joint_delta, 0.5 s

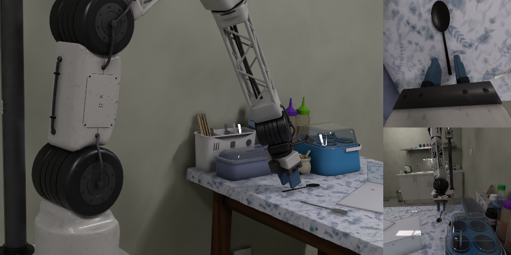R joints -10 6 40 102 -37 8 -133, 779 114 32, 44 -1 -90, -3 -100 0, 30. Camera -557 -1260 558, 56 80 -19, 82 -57 4

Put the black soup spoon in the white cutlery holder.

R500493531481477496523500
